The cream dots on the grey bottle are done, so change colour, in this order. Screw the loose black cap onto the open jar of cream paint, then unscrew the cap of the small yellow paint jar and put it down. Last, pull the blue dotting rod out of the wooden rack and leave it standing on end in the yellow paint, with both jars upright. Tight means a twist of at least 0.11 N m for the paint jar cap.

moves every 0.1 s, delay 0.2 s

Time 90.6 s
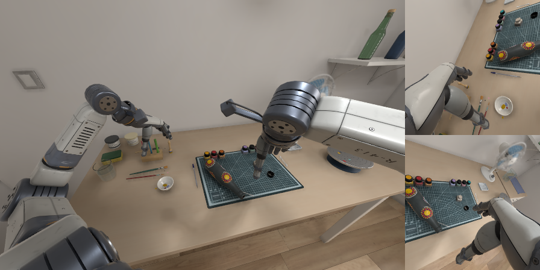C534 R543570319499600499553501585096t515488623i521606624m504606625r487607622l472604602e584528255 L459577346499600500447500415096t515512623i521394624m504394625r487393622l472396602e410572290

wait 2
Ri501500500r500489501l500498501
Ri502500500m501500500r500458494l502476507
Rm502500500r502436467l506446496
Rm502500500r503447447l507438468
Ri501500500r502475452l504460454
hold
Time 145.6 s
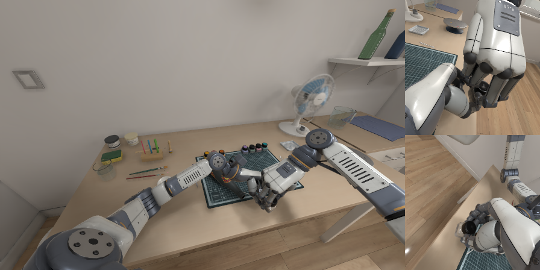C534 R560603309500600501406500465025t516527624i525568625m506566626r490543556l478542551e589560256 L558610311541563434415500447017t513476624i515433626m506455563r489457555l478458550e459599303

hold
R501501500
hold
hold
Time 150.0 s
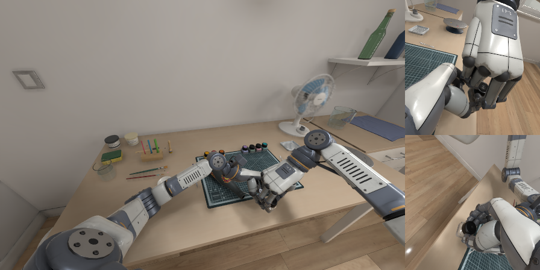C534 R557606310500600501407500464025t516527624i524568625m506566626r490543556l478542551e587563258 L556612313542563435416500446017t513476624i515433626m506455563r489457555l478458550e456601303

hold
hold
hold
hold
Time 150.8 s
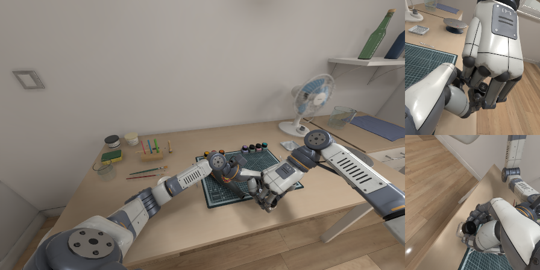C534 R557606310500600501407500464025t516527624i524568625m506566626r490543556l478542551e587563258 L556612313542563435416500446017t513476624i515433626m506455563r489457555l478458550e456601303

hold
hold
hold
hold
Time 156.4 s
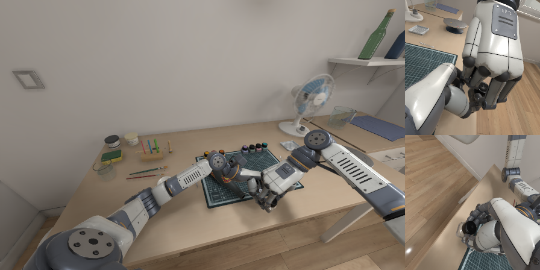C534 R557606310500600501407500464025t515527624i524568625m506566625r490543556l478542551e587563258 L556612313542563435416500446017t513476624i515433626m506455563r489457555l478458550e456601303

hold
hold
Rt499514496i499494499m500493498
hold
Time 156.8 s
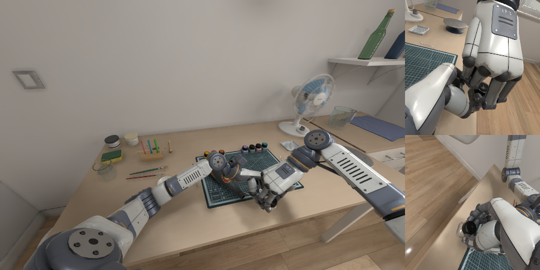C534 R557606310500600501407500464025t515527624i524568625m506566625r490543556l478542551e587563258 L556612313542563435416500446017t513476624i515433626m506455563r489457555l478458550e456601303

hold
hold
L500499500
hold
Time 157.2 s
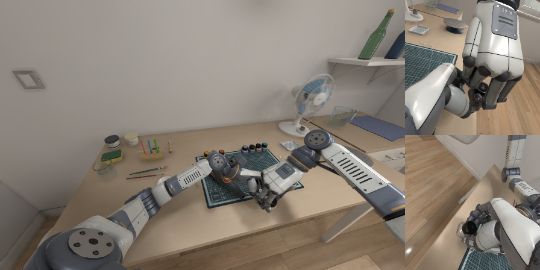C534 R557606310500600501407500464025t514528624i523568625m506567625r490543556l478542551e587563258 L556612313542563435416500446017t513476624i515433626m506455563r489457555l478458550e456601303

Rt502514496m500492497
hold
R500500500499500500500
hold
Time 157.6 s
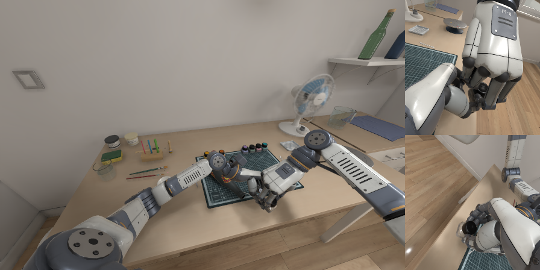C534 R557606310500600501407500464025t514528624i523568625m506567625r490543556l478542551e587563258 L556612313542563435416500446017t513476624i515433626m506455563r489457555l478458550e456601303

hold
hold
hold
hold
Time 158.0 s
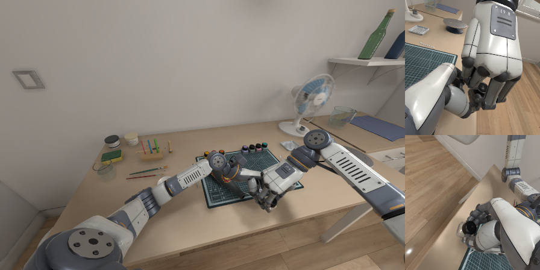C534 R557606310500600500407500464025t514528624i523568625m506567625r490543556l478542551e586562258 L556612312542563435416500446017t513476624i515433626m506455563r489457555l478458550e456601303

hold
hold
hold
hold
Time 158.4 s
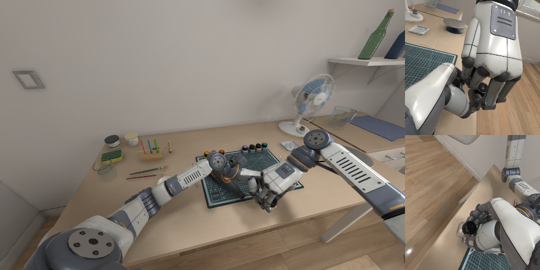C534 R557606310500600500407500464025t514528624i523568625m506567625r490543556l478542551e586562258 L556612312542563435416500446017t513476624i515433626m506455563r489457555l478458550e456601303

hold
hold
hold
hold
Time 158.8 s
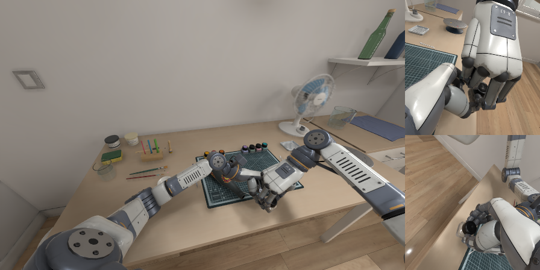C534 R557606310500600500407500464025t514528624i523568625m506567625r490543556l478542551e586562258 L556612312542563435416500446017t513476624i515433626m506455563r489457555l478458550e456601303

hold
Rt503514496
hold
hold
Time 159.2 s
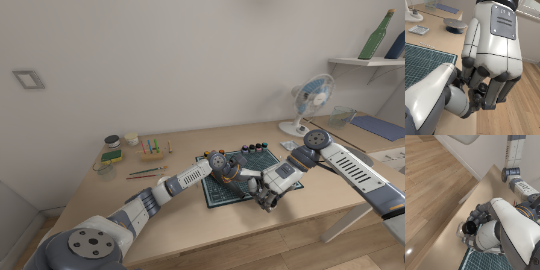C534 R557606310500600500407500464025t514528624i523568625m506567625r490543556l478542551e586562258 L556612312542563435416500446017t513476624i515433626m506455563r489457555l478458550e456601303

hold
hold
hold
hold
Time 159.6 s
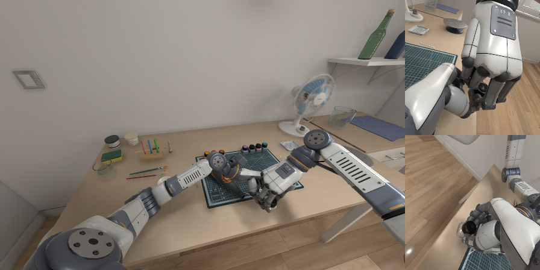C534 R557606310500600500407500464025t516528624i523569625m506566625r490543556l478542551e586562258 L556612312542563435416500446017t513476624i515433626m506455563r489457555l478458550e456601303

hold
hold
hold
hold
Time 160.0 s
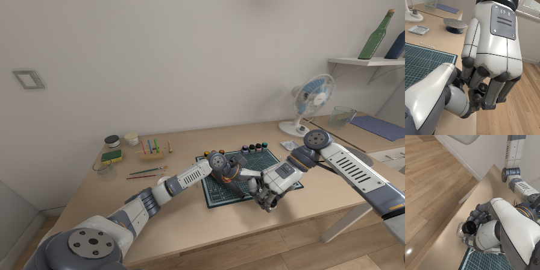C534 R557606310500600500407500464025t516528624i523569625m506566625r490543556l478542551e586562258 L556612312542563435416500446017t513476624i515433626m506455563r489457555l478458550e456601303

hold
hold
hold
hold
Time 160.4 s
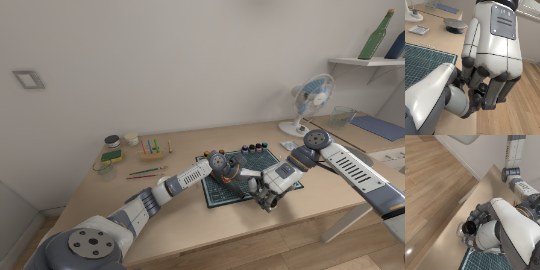C534 R557606310500600500407500464025t516528624i523569625m506566625r490543556l478542551e586562258 L556612312542563435416500446017t513476624i515433626m506455563r489457555l478458550e456601303

hold
hold
hold
R500501500
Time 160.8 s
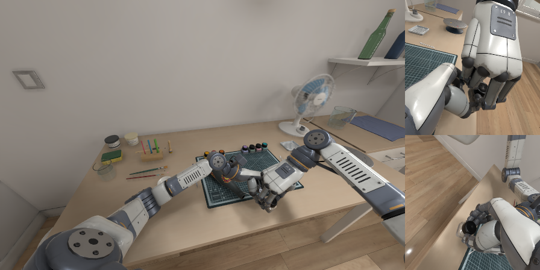C534 R557606310500600500407500464025t516528624i523569625m506566625r490543556l478542551e586562258 L556612312542563435416500446017t513476624i515433626m506455563r489457555l478458550e456601303

hold
R500502500
R500503500
hold
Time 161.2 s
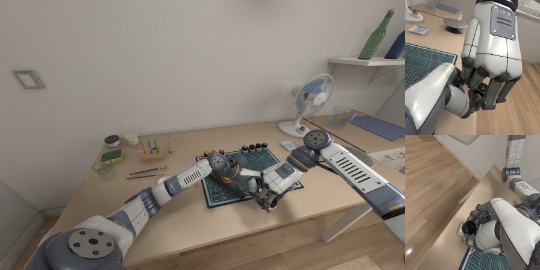C534 R557606310500600500407500464025t516528624i523569625m506566625r490543556l478542551e586563258 L556612312542563435416500446017t512476624i515433626m506455563r489457555l478458550e456601303

Rt501516495i499492498m500491497
Rt501518495i499491498m500490497
Rt501520494i499490498m500489496
hold
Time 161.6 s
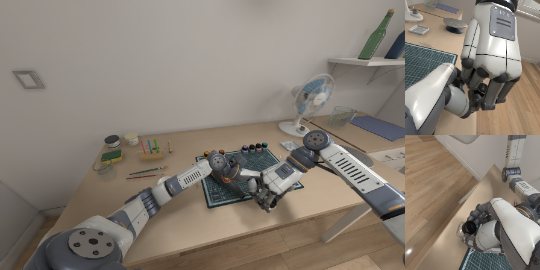C534 R557607310500600500407500464025t516528624i524569625m506566625r490543556l478542551e586563258 L556612312542563435416500446017t512476624i515433626m506455563r489457555l478458550e456601303

Rm499489496
hold
hold
hold
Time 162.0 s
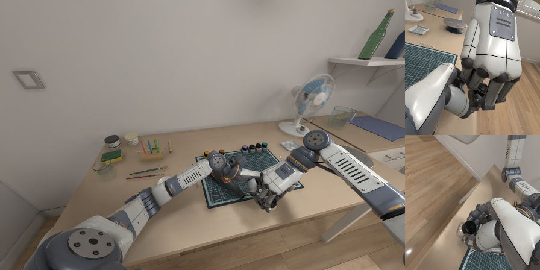C534 R557607310500600500407500464024t516528624i524568625m506566625r490543556l478542551e586563258 L556612312542563435416500446017t511475624i515433626m506455563r489457555l478458550e456601303

hold
hold
hold
hold
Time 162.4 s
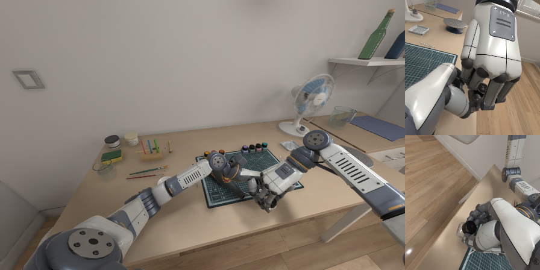C534 R557607310500600500407500464024t516528624i524568625m506566625r490543556l478542551e586563258 L556612312542563435416500446017t511475624i515433626m506455563r489457555l478458550e456601303

hold
hold
hold
Lt509458482
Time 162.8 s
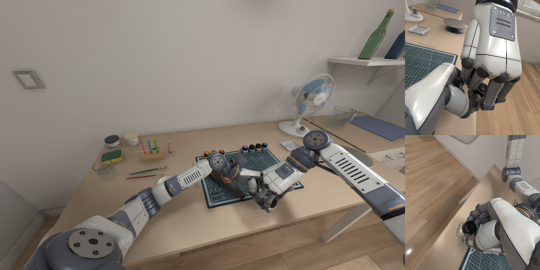C534 R557607310500600500407500464024t516528624i524568625m506566625r490543556l478542551e586563258 L556612312542563435416500446017t511475624i515433626m506455563r489457555l478458550e456601303

hold
hold
hold
hold
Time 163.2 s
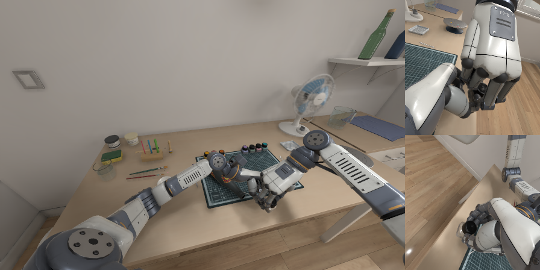C534 R557607310500600500407500464024t516528624i524568625m506566625r490543556l478542551e586563258 L556612312542563435416500446017t512476624i515433626m506455563r489457555l478458550e456601303

hold
hold
hold
Lt510457482
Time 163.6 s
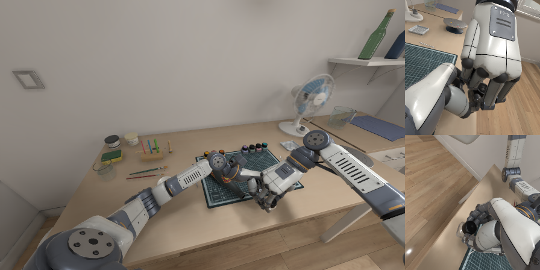C534 R557607310500600500407500464024t516528624i524568625m506566625r490543556l478542551e586563258 L556612312542563435416500446017t512476624i515433626m506455563r489457555l478458550e456601303

hold
R501501499500505500500e506498495
R501501500500515500500
R500501500500527500500
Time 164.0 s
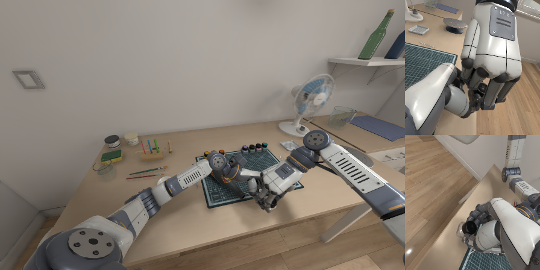C534 R557607310500600500406500465024t515528624i524568625m506566625r490543556l478542551e586563258 L556612312542563435416500446017t512476624i515433626m506455563r489457555l478458550e456601303

R500502500500539501500
R500501500500548501500
R500501499500551501500e527502461
R500501499501549501500
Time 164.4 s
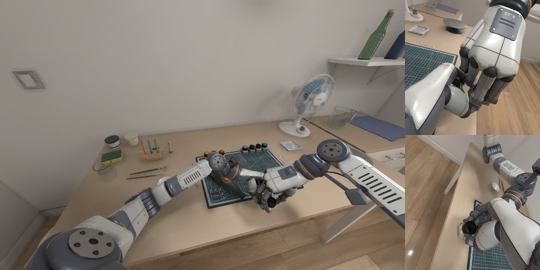C534 R560605308500600500401500511024t515528624i524568625m506566625r490543556l478542551e596563248 L558610311541563434415500447017t512475624i515433626m506455563r489457555l478458550e459599302

R500501499501545501500
R499501499500543502500
R498501499500542502500e505501488
R498501499500542501500e498515497
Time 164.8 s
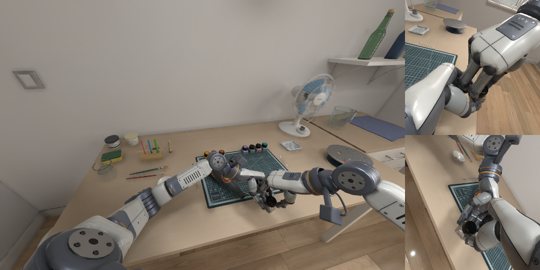C534 R558607310501600500431501573024t515528624i524568625m506566625r490543556l478542551e604564236 L556612312542563435416500446017t513475624i515433626m506455563r489457555l478458550e456601303

R499501500500544501500e492526505
R500502500500547501500
R500501500500544501500
R500501501500535501500
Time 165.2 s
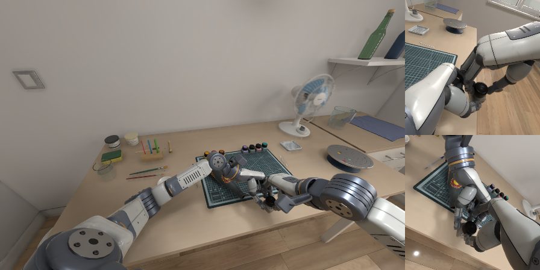C534 R557607310500600500498500600024t515528624i524568625m506566625r490543556l478542551e603571235 L556612313542563435416500446017t513476624i515433626m506455563r489457555l478458550e456601303

R499502500500522501500
R499502500
hold
R500501500
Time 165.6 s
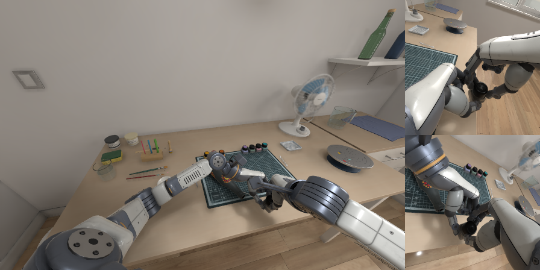C534 R560605308500600501533500594024t515528624i524568625m506566625r490543556l478542551e601571238 L558610311541563434415500447017t513475625i515433626m506455563r489457555l478458550e459599303

hold
hold
hold
hold
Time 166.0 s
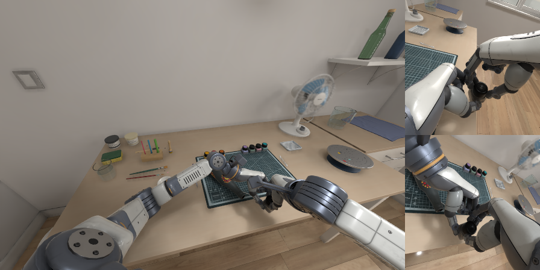C534 R558607310500600500532500595024t515528624i524568625m506566625r490543556l478542551e599572241 L556612313542563435416500446017t513475625i515432626m506455563r489457555l478458550e456601303

hold
hold
hold
hold
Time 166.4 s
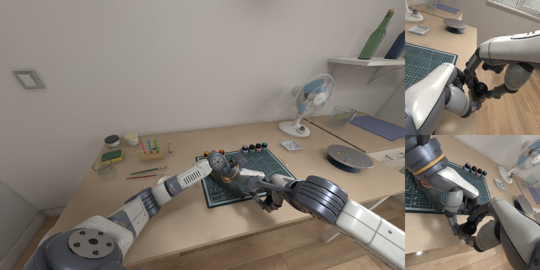C534 R558607310500600500532500595024t515528624i524568625m506566625r490543556l478542551e599572241 L556612313542563435416500446017t513475625i515432626m506455563r489457555l478458550e456601303

hold
hold
hold
Rt503520494i498490497m500490497
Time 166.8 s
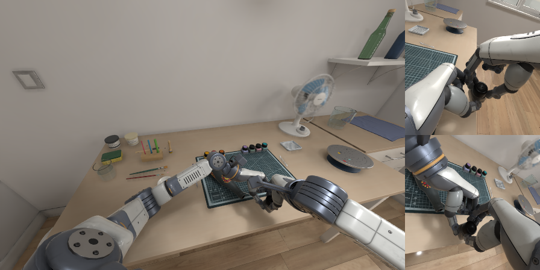C534 R558607310500600500532500595024t515528624i524568625m506566625r490543556l478542551e599572241 L556612313542563435416500446017t513475625i515432626m506455563r489457555l478458550e456601303

Lt507458482
hold
hold
Rt501511497i499495499m500495498
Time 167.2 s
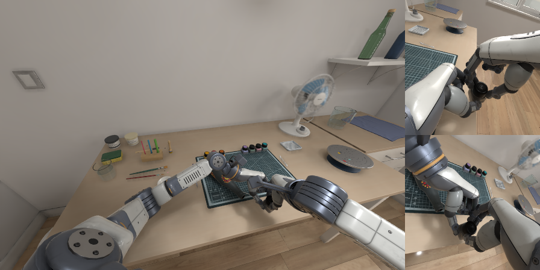C534 R558607310500600500532500595024t515528624i523567625m506566625r490543556l478542551e599572241 L556612313542563435416500446017t513475624i515432626m506455563r489457555l478458550e456601303

Rt499500500i501500500m500501500
Rt500498500i500502500m500502500
Rt500496500i500504500m500504500
Rt500493500i500508500m500509500r500499502l500499501
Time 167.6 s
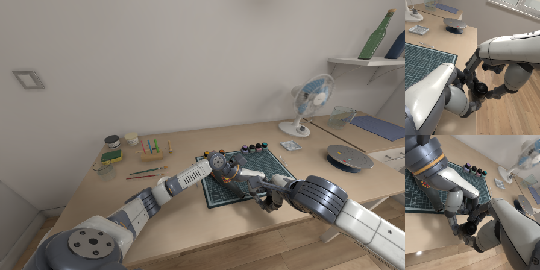C534 R558607310500600500532500595026t515526624i524568625m506566625r490543556l478542551e599572241 L556612313542563435416500446017t513475624i515432626m506455563r489457555l478458550e456601303

Rt500493500i500506500r500499504l501497503
Rt500496500i500503500m501508500l500499504
Rr500499507l501499503
Rm501506501r500499505l500501504
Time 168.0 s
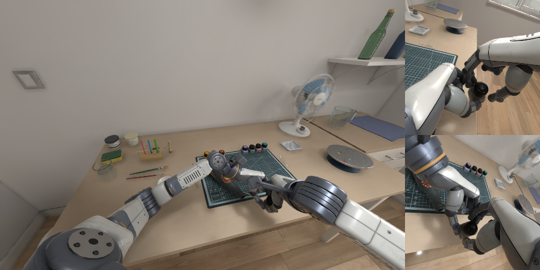C534 R557607310500600500532500595039t515519624i524575625m505572625r490542559l478540553e599573241 L556612313542563435416500445017t513475625i515432626m506455563r489457555l478458550e456601303

Rm501506501r500499505l501499505
R500500501500496500500m501507501r500500502
R500500501500488500500
R500500500500475499500r500500501
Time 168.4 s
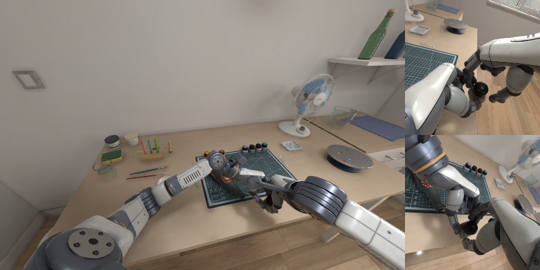C534 R557607310500600500532500595040t515519624i523575625m506573624r490540565l478539558e599573241 L556612313542563435416500445017t513475625i515432626m506455563r489457555l478458550e456601303

R499499500500460499500m501507502
R497499501500453500500e511491483
R496499501501453500500e509482490
R500500502501456500500m502507501e505480499
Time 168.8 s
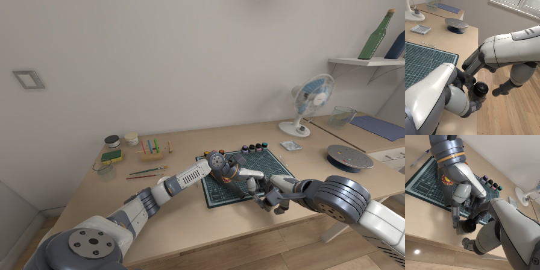C534 R558607309501600499489501599040t515519624i523575625m505573625r490540566l479539559e603571235 L555612313543563435417499445017t514475625i515432626m506455563r489457555l478458550e456601303

R501499502500458500500
R499500501500457500500m501504501 Lt505458481
R498501500500454500500m501504501
R498502499500451499500m501503501
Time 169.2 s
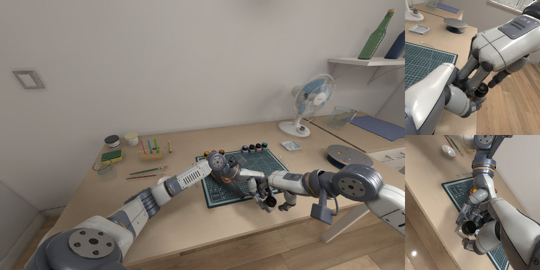C534 R558607310501600500430501572042t515519624i523575625m507576625r490540566l479539559e605565234 L555612313542563435416499445016t514475625i515432626m506455562r489457555l478458550e456601303

R498502500500448499500
R496501499499447499500m501502500
R497500499499456498500m501502500
R497501497499465498500
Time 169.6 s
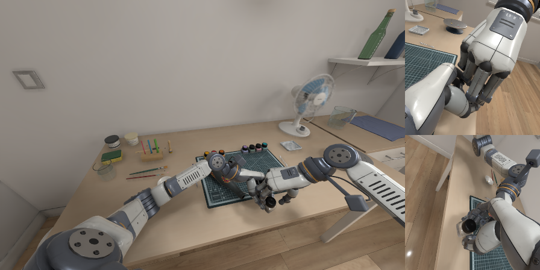C534 R558607311499600501400499507041t515519624i523575625m506575626r490540566l479539559e597566246 L555612312542563435416500446017t511475624i515433626m506455563r489457555l478458550e456601303

R499501498499479499500
R500501499499491499500m501505501
R500501499m500505501
hold
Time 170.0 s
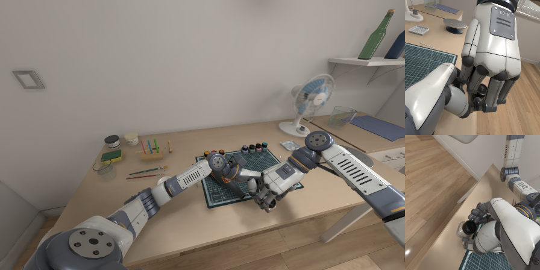C534 R560605308499600500406499466041t515519624i523575625m507575625r490540566l479539559e589562256 L558610311542563434416500446016t509475624i516432626m506455563r489457555l478458550e459599302

hold
hold
Rm499502500
hold
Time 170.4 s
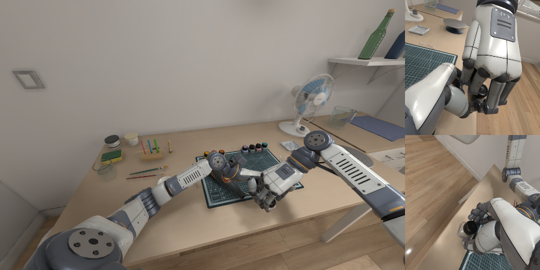C534 R560605308500600500406500465042t515519624i523575625m507576626r490540566l479539559e588562256 L558610311541563434415500447016t508475624i516432626m506455563r489457555l478458550e459599303

hold
Rt500505500i500495500m500497500
Rm500496500
Ri500495500m500495500
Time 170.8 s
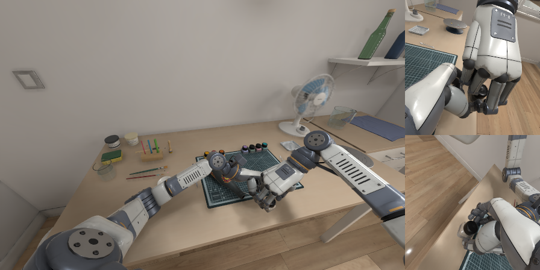C534 R557607310500600500407500464042t515519624i523575625m506576625r490540566l479539559e586563258 L556612313542563435416500446016t508475624i516432626m506455563r489457555l478458550e456601303

Rt500504500i500495500m500495500
Ri500495500m500495500
Rt500504500i501500500m500495500
Rt500504500i500501500m500495500
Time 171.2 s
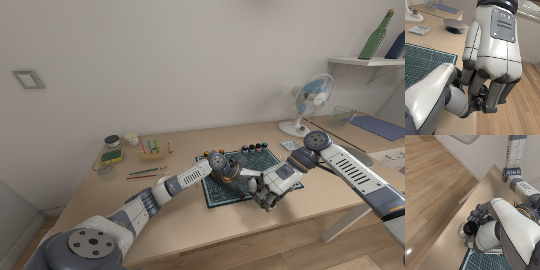C534 R557607310500600500407500464031t515524624i524569625m507571625r490540566l479539559e586563258 L556612313542563435416500446016t509474624i516432626m506455563r489457555l478458550e456601303

Rt500504500m500501500
Rt500504499i499496499m500497499r500500499
Rt501511497i499492498m499493497r500500497l500501498
Rt502518494i499488497m499488496l501500497
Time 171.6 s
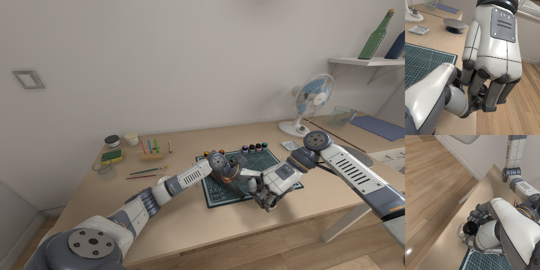C534 R557607310500600500407500464028t515527625i524569626m507570626r490540566l479539559e586563258 L556612313542563435416500446016t509474624i516432626m506455563r489457555l478458550e457601303

Rt501513496i499492498m499491497r500500497
Rr500500497l501501498
Rr500500497l501500498
Rr500500497l500500498
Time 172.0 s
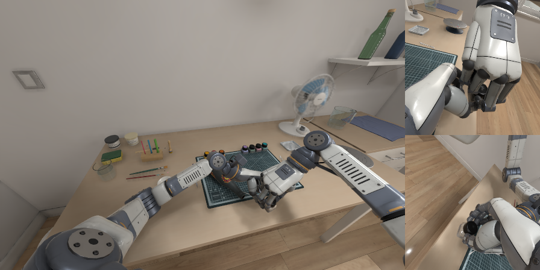C534 R557607310500600500407500464025t515528624i524567625m506568625r490540563l479539557e586563258 L556612313542563435416500446016t509474624i516432626m506455563r489457555l478458550e456601303

Rr500500497l500500498
R500500501500501500500
R500500501500505500500r500501497l500501498e505496495
R500500500500513500500e511499491
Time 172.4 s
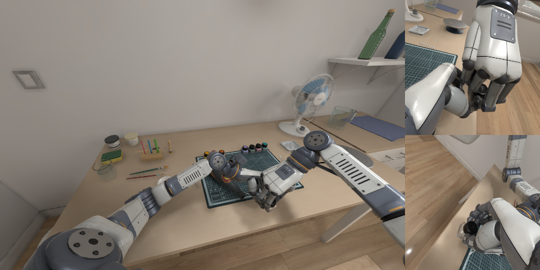C534 R557607310500600500407500464025t515528624i524567625m506568625r490540560l479540554e586563258 L556612313542563435416500446016t509474624i516432626m506455563r489457555l478458550e457601303

R501500500500528500500t501513496i499492498l500501498
R501500500500542501500t501512497i499493499r500501498
R501499500501551501500t501514496i499492498l500501499
R501499501501553501500t503517496i499491498m500490497r500501499l500501499e527502460 L500500499
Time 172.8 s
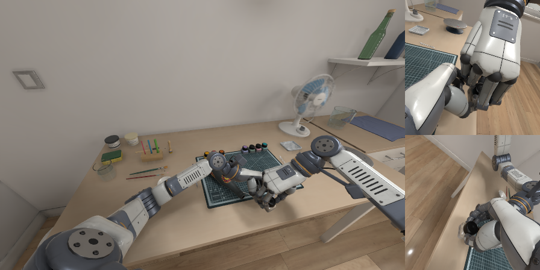C534 R560605308501600499400501495025t514528624i524567625m506568625r490541557l478541552e593562252 L558610311541563434415500447015t508474624i516431626m506455563r489457555l478458550e459599303

R500500500500549501500t503519494i499490497m500489496r499502499 Lt511461483
R500499500500546501500
R500499500500545501500
R500500500500544501500t503517495i498492498m499491497e504503489
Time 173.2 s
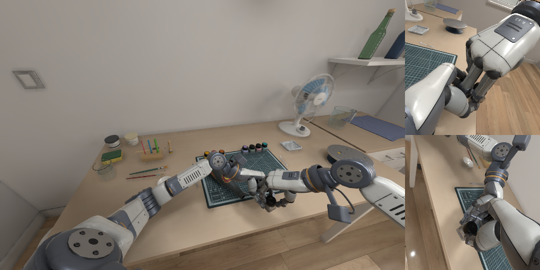C534 R557607310501600500422501563024t514528624i524567625m507568625r490543556l478542551e603565238 L556612313542563434416500446016t510474624i516431626m506455563r489457555l478458550e457601303

R500501500500544501500t502512497i498494499m499493498e496520498
R500501500500548501500t502513496i498493498m499492497e490527508 Lt507460483i508546477
R500500500500549501500t502516496i499492498m499491497
R501500501500541501500t502518494i499490497m500490496
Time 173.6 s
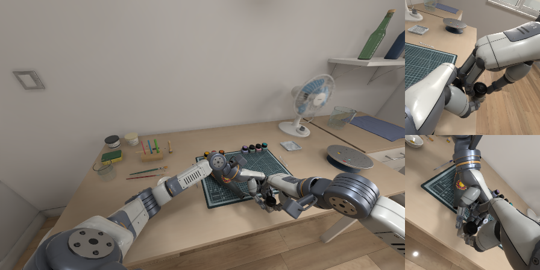C534 R557608310500600500478500598025t515528624i524567625m506568625r490543556l478542551e604569233 L556612312542563434416500446016t511474624i516431626m506455563r489457555l478458550e457601303

R502500501500530501500t503519494 Lt508459482
R502500500499516500500
hold
Rt502513496i499494499m499493498
